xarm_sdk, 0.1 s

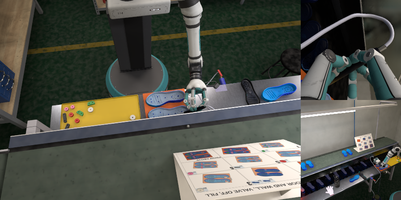R 700 256 154, 97 -18 -17, -9 -90 42, 16, tips 0 -10 139, 11 -9 141, 9 17 143, -8 18 144, -11 -9 141. Base. Camera 1037 -18 1035, -43 6 -90, 15 99 0
arm.set_servo_cartesian([699.9, 256.1, 153.6, 112.6, -63.2, 59.2])
arm.set_gripper_position(88)
arm.move_thumb(0.0, -9.6, 138.8)
arm.move_index(11.0, -9.2, 140.8)
arm.move_middle(9.0, 17.0, 142.9)
arm.move_ring(-8.0, 18.1, 143.5)
arm.move_little(-11.4, -9.1, 141.2)
base.move(0.0, 0.0, 0.0)

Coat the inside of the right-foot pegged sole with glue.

arm.set_servo_cartesian([695.1, 272.8, 162.2, 115.0, -66.1, 56.5])
arm.set_gripper_position(7)
arm.move_thumb(1.0, -1.6, 132.9)
arm.move_index(1.8, 16.5, 128.6)
arm.move_middle(5.8, -15.9, 120.0)
arm.move_ring(-7.3, -16.1, 121.6)
arm.move_little(-3.1, 13.7, 130.3)
base.move(0.0, 0.1, 0.0)
